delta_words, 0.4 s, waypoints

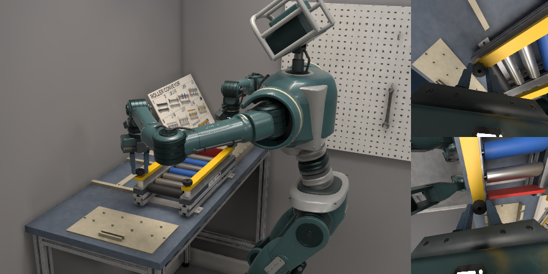R 101 659 1752, 1 100 0, -95 0 33, 30. L -209 656 1485, 0 100 1, 95 0 32, 31. Base. Camera 1586, 0 34 94, 100 -1 0

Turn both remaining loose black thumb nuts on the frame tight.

R right 0 cw 51 close 30 L near 1 cw 51 close 30 B500500500
